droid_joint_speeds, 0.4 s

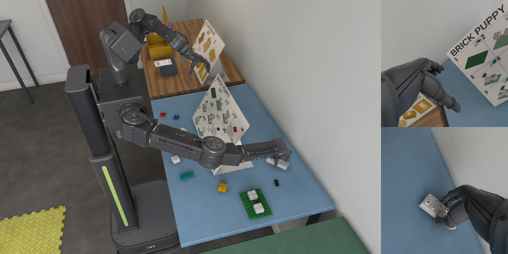R joints 77 37 -93 45 118 -46 -47, 675 -284 19, 0 0 -100, 75 67 0, 29, tips 13 17 105, 20 59 106, 6 59 106, -8 34 55, -18 33 50. L joints 145 57 -126 134 82 -69 76, 435 188 266, 0 0 -100, -100 0 0, 81, tips 13 10 103, 18 -89 104, 3 -90 105, -11 -90 102, -24 -88 86. Torso joints 652. Base. Camera 128 -1046 1020, 14 74 -66, 97 -24 -6

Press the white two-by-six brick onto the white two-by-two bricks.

[0.33, 0.48, -0.30, 0.77, -0.27, 0.17, 0.74, 0.87, 0.006, 0.064, -0.028, -0.003, -0.036, -0.012, -0.002, -0.033, -0.015, 0.000, 0.000, -0.007, 0.002, 0.001, -0.005, 0.01, 0.00, 0.00, 0.00, 0.01, 0.00, 0.00, 0.00, 0.000, 0.000, 0.000, 0.000, 0.000, 0.000, 0.000, 0.000, 0.000, 0.000, 0.000, 0.000, 0.000, 0.000, 0.000, -0.001, 0.000, 0.000, 0.000]
